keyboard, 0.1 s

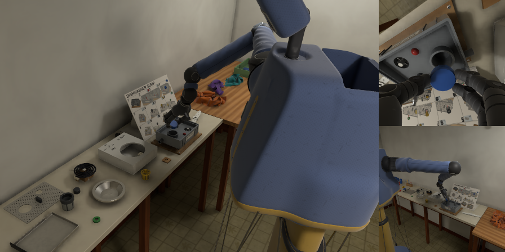R -14 960 1643, -27 89 37, -87 -6 -50, 42, tips 0 -32 176, 15 33 178, -15 32 178. Base. Camera 1108, 4 51 86, 100 -8 0

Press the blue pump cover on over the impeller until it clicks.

> d18 w19 k4 e1 l3 x15 B 0 0 0.1
